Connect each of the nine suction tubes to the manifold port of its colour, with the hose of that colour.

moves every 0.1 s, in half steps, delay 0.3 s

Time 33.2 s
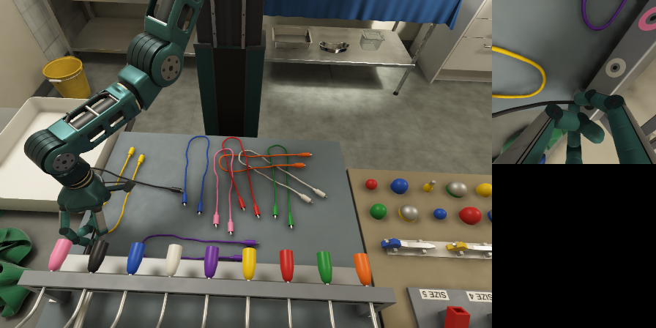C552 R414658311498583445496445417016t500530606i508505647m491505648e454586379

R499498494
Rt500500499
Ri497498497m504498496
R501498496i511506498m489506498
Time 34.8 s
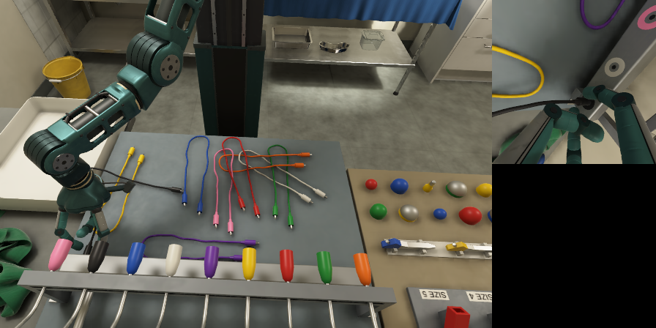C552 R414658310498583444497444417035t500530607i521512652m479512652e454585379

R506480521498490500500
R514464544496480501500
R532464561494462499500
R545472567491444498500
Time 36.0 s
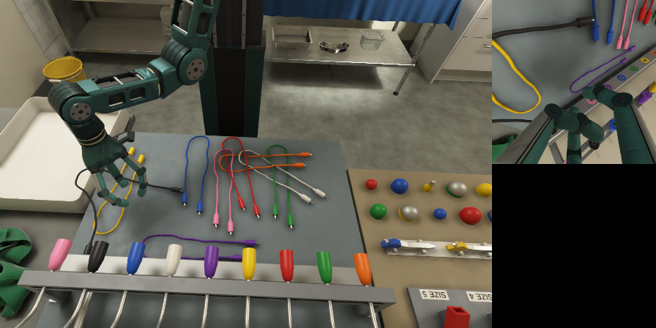C552 R435649337546576454554435446035t500530607i521512652m480512652e464599400

R542532539497452494500
R527546526499470496500
R514534512500486498500
R505512503
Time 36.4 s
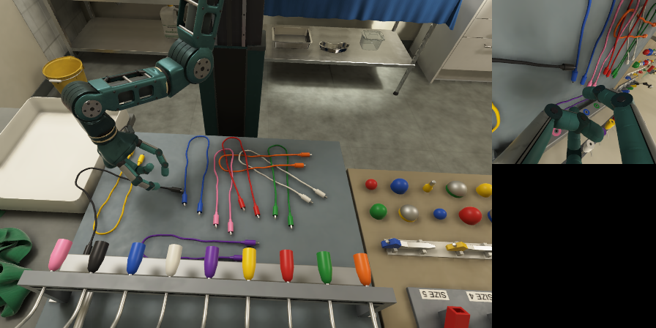C552 R447651349566572479568430478035t500530607i521512652m480512652e467601404

hold
R498500500500500500500
hold
hold
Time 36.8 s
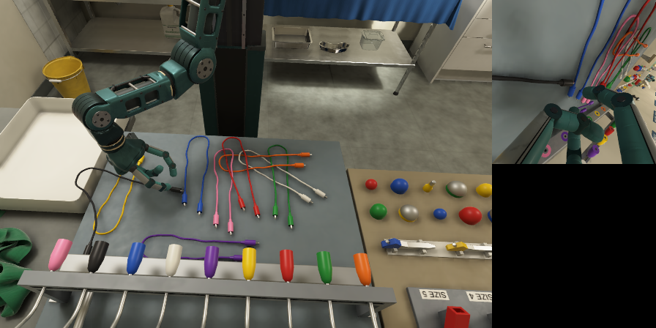C552 R450656352569571485569429485035t500530607i521512652m480512652e469601405

R502514500499496496500
R502532500498492490500
R502544500498494490500
R502548500499496492500
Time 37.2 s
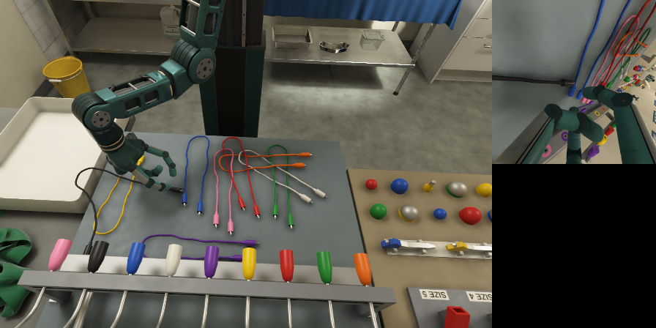C552 R450657352569570485569429485035t500530607i521512652m480512652e469601405

R500536502
R500520500
R500508500
hold
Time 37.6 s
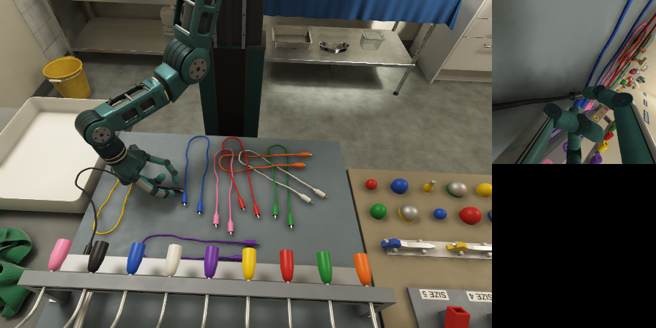C552 R450666352575565488564424489035t500530607i521512652m480512652e465600402

hold
Ri485492498m516491496
Ri479488489m521488489
Ri479488488m521488488
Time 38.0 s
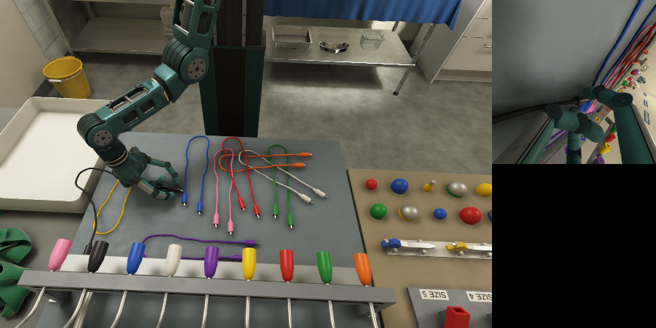C552 R450668352575565488564424489035t500530607i521512652m480512652e465600401

Ri478488485m521488485
Ri479488485m521488485
hold
hold
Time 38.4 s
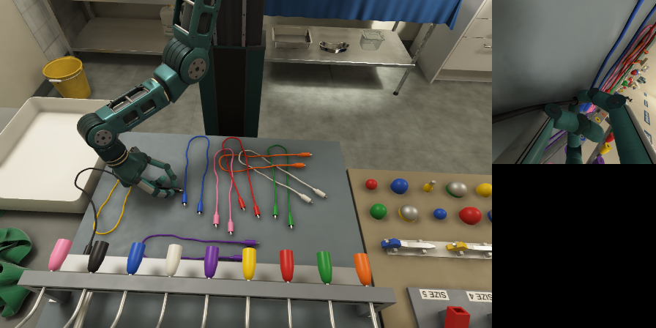C552 R450668352575565488565424489022t500530607i512507650m489507650e465600401

Rm521488484
hold
hold
R497478496500504500500
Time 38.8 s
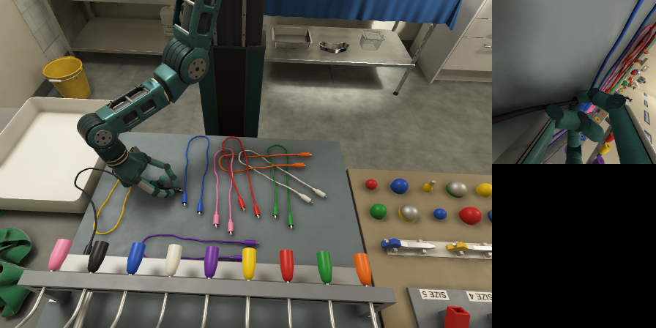C552 R450668352575565488564424489021t500530607i512507650m489506650e465600401

R494456491500510500500
R485444476500530500500
R479442463500550502500
R478450457500560502500
R478458455502560500500
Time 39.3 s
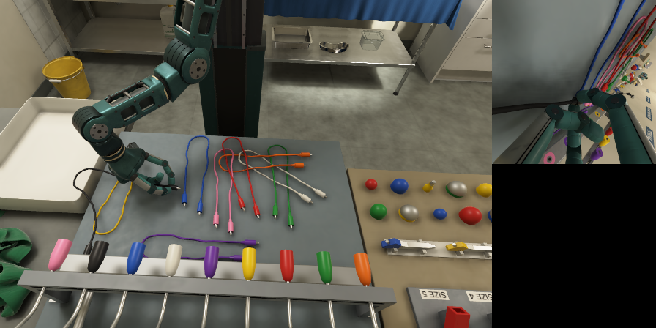C552 R449661350573566483564425485021t500530607i512507650m489506650e466600402

R475462452502560500500
R477464451500560500500
R479466451500562500500
R479466451502562500500
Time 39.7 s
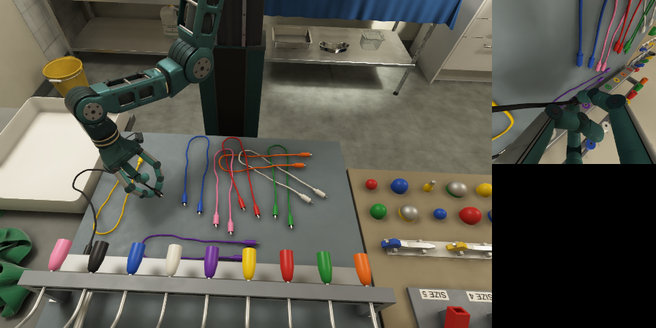C552 R444651340558567453552426458021t500530607i512507650m489506650e467601404

R478464449502562502500
R480466445502560500500
R481466439500560500500
R480468437500556500500
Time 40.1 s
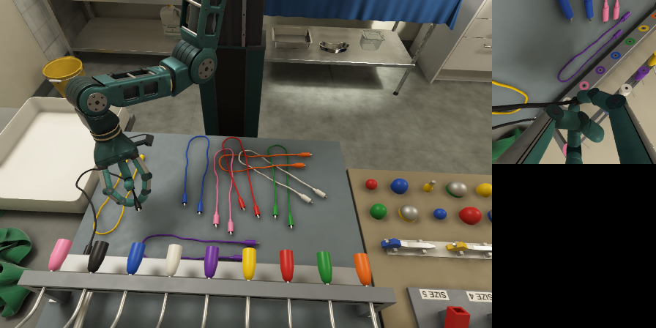C552 R438643329530568433528427438021t500530607i512507650m489506650e470602404

R487480450500538500500
R494492467500518500500
R497496482
hold
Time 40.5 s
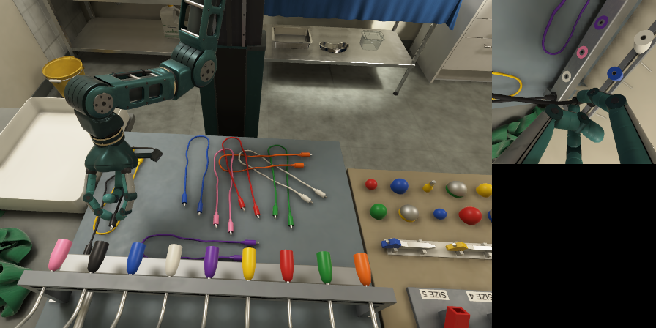C552 R433636315500568427500427432021t500530607i512507650m489506650e470600399

hold
hold
R501500494504500499500
R500500488506500499500
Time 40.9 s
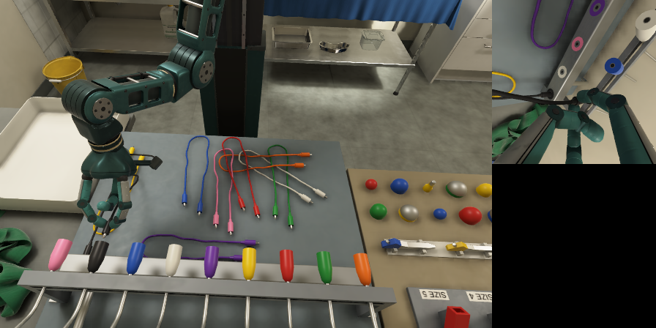C552 R432635312497568427497427432021t500530607i512507650m489506650e469599395

R499500484
R499500486
R499498486
R499496484
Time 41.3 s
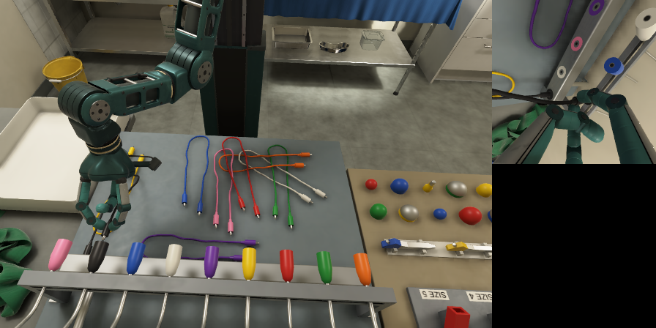C552 R432636311497570429497429430021t500530607i512507650m489506650e468598394

R501498482
R502500477
R498502480
R495500485
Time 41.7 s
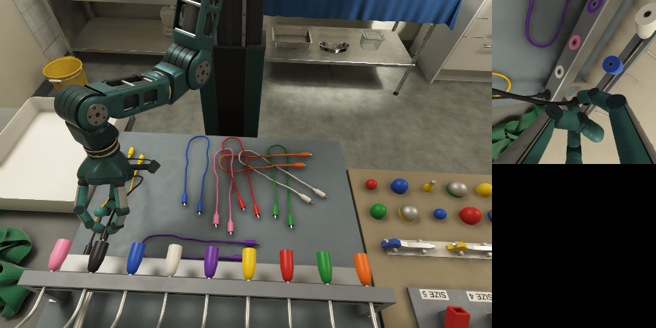C552 R432635309497571429497429430021t500530607i512507650m489506649e467597391

R496500491
R499500496
R500500498
hold
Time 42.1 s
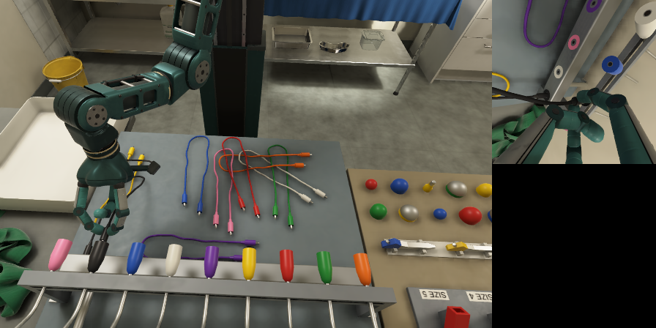C552 R432635308498571429497429430021t500530607i512507650m489507649e467596391

R499500496
hold
Ri496498496m504497495
Ri511506498m489506498
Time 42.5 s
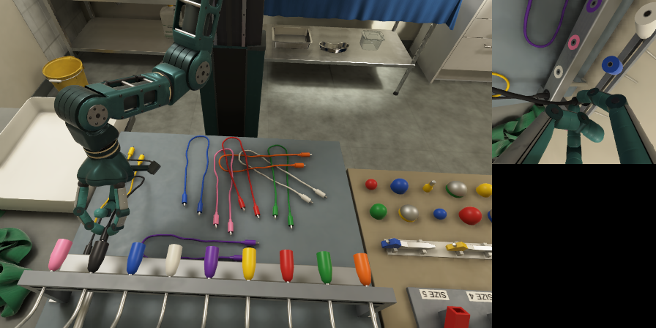C552 R432635308497570429497429430021t500530607i512507650m489507649e468597391

hold
Rt500500499i511506497m489506497
Ri507504502m492505502
Ri501500504m498501504
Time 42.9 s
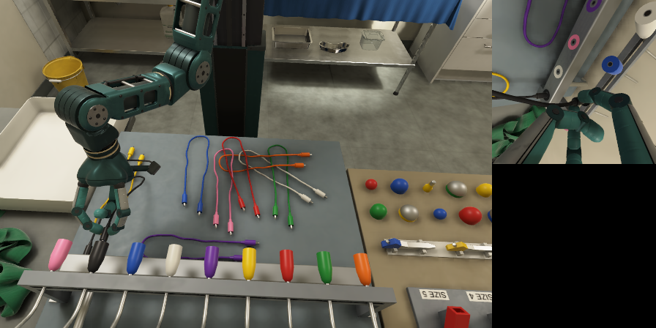C552 R432635308497570429497429430027t500530607i516509648m485509647e468597391

Ri497498504m503498504
Rt500500501i496498503m504498504
hold
hold
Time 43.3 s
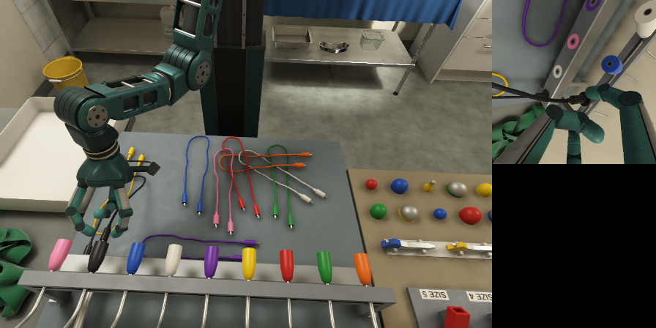C552 R432635308497570429497429430040t500530606i524514650m476514649e467597391

hold
R501506516
R501510528
R502508522
hold
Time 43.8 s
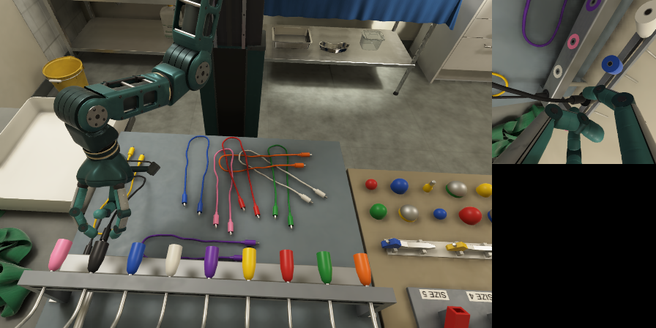C552 R432635308497570429497429430035t500530607i521512652m479512652e467597391

hold
hold
hold
hold
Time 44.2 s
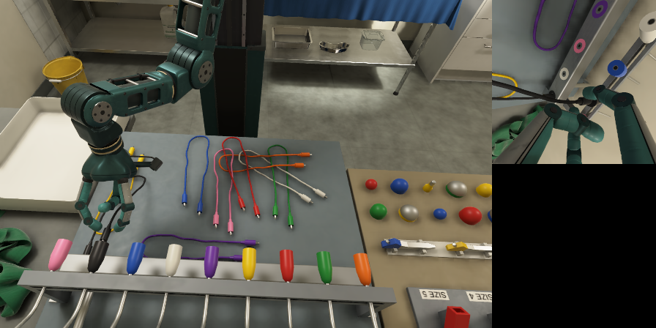C552 R432637312497570429497429430035t500530607i521512652m479512652e469598394

Ri486492499m515492498
Ri479488490m521488489
Ri479488488m522488487
Ri479488485m520488485
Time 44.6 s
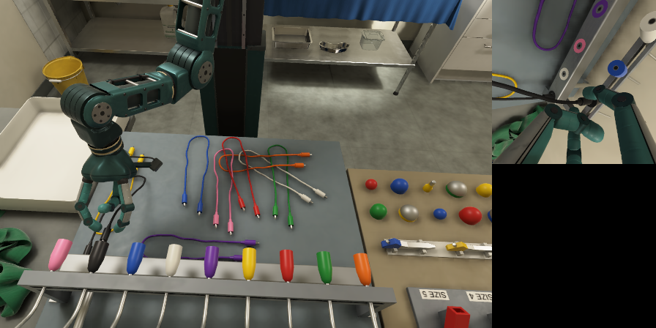C552 R432637312497570429497429430035t500530607i521512652m479512652e469598394

Ri480488484m520488484
Ri480488484m520488484
hold
hold
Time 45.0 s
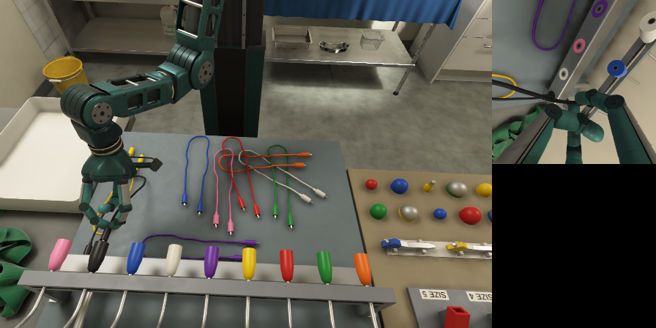C552 R432637311497570429497429430017t500530607i509505649m491505648e469598394

hold
R499498496t500500499
R500496488
R498492480
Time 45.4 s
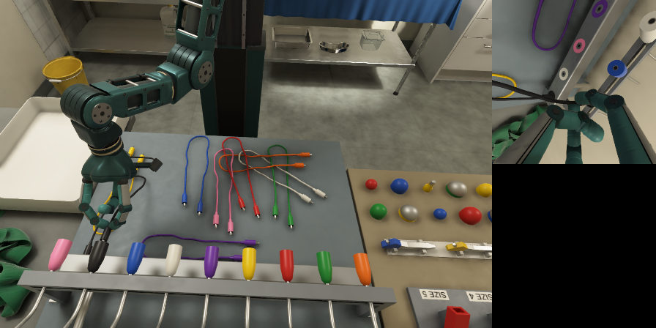C552 R432637311497570429497429430017t500530607i509505648m491505648e469598394

R497490472
R495488464
R496488458t500500501
R496488456
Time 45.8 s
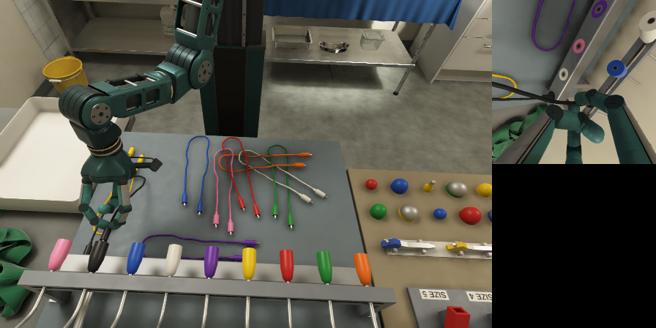C552 R433637311498571430496430429016t500530606i509505648m492505648e468598393

R495490460
hold
R495490464
R497492486
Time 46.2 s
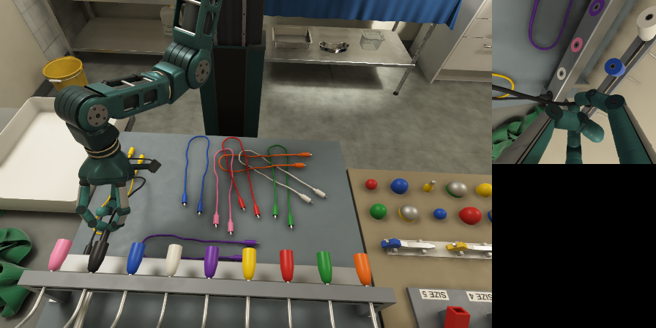C552 R432636310498572431496431428016t500530607i509505647m492505647e467597391

R497496507
R499498504
R499498494
hold
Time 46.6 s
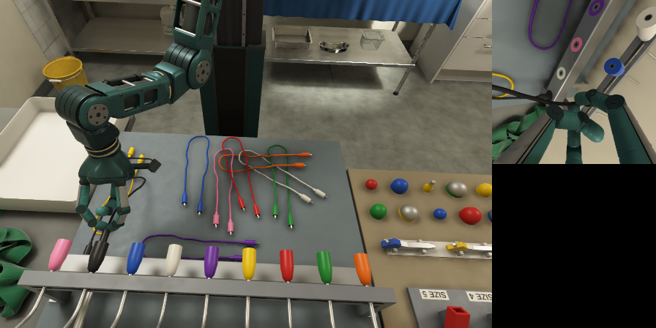C552 R432636310498571430497430429016t500530607i509505647m492505647e468597391

hold
hold
hold
R499498494i496498496m503498497
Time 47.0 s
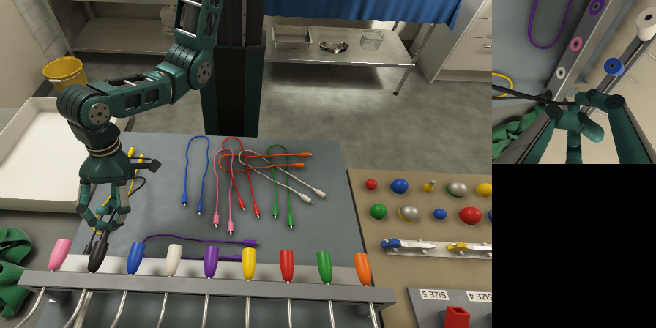C552 R432636310498570429497429430017t500530607i509505648m492505647e468597392

Rt500500499i511506498m489506498
hold
Ri511506498m489506498
Ri512507499m487507501
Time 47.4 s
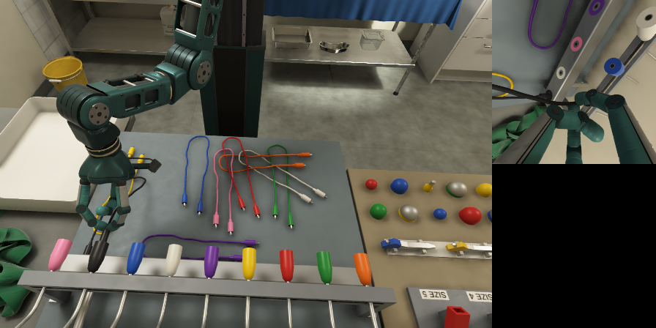C552 R432636310497571429497429430017t500530607i509505647m491505647e468597392

Ri506504504m495503505
Ri500500505m500500505
Rt500500501i495497504m504498504
Ri497498504m503498503
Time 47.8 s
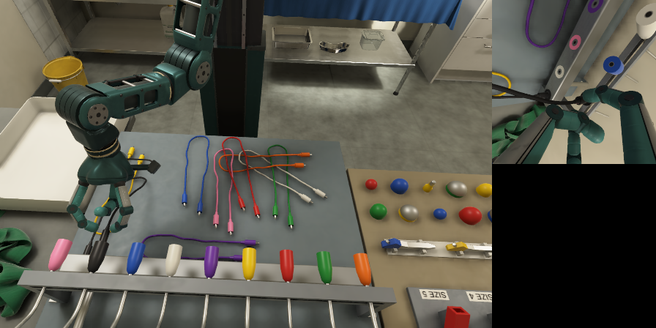C552 R432636309497570429497429430038t500530606i522513644m477513646e468597392

hold
hold
hold
R511484518
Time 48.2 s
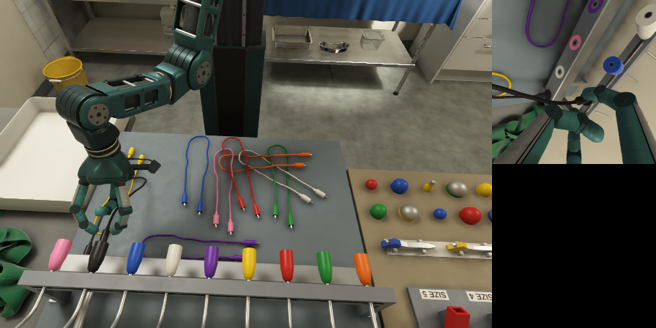C552 R432636309497570429497429430035t500530607i521512651m479512651e468597392

R527468534498498502500
R556472537494498503500
R581488532494496503500
R591510532500496502500
R589526532504498499500
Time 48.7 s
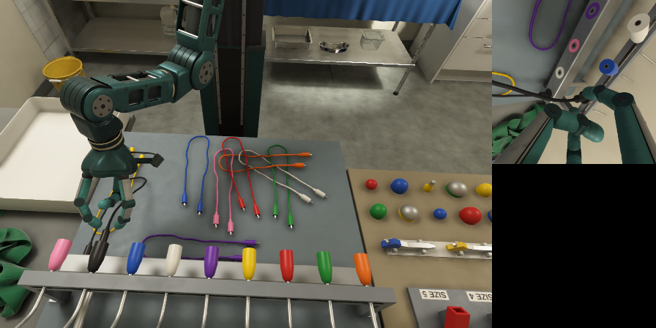C552 R435632313497570428498428430035t500530607i521512652m479512652e470599395

R585536533508498499500
R581538534510498498500
R582540536512498498500
R582542536512496498500
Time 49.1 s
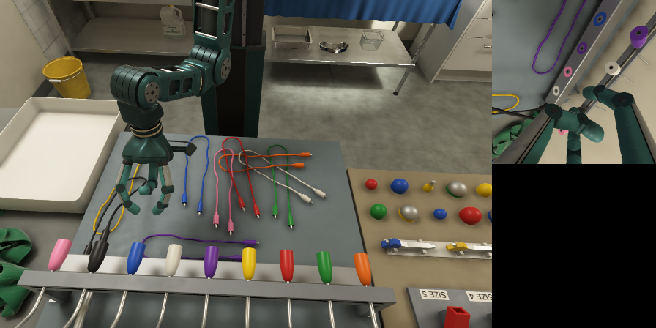C552 R454633320497569428500428431035t500530607i521512652m479512652e480604406

R580546534514496497500
R573552531514498497500
R551558521516498499500
R527554511514498499500
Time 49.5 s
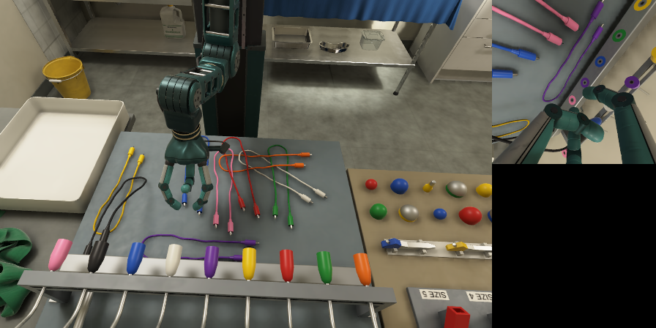C552 R472642328499575434500434425035t500530607i521512652m479512652e486605415

R511532502508500499500
hold
R500500500
hold
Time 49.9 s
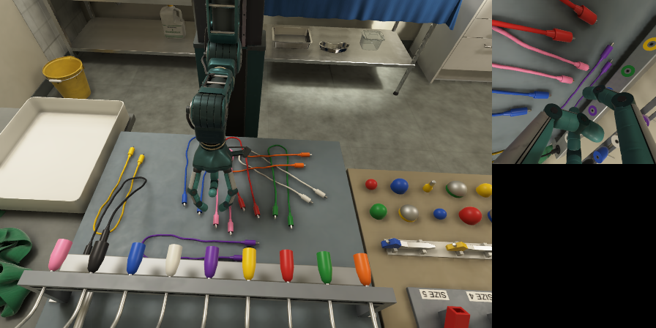C552 R483654333500582443501443418035t500530607i521512652m479512652e487605417

R500504502
R498518502498498500500
R498534502496496499500
R498544502496498499500
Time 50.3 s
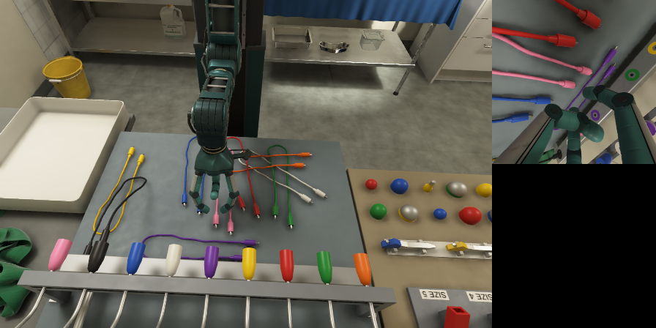C552 R484656333500583444501444417035t500530607i521512652m479512652e487605417

R501546504
R500532502498500500500
R500518500
hold
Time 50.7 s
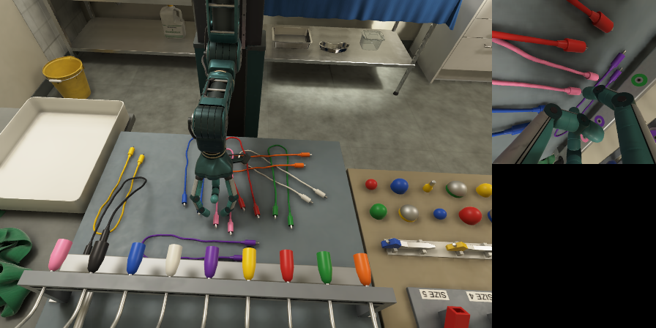C552 R484663334502581442502442419035t500530607i521512652m479512652e487605419

hold
hold
hold
Ri486492498m514492498
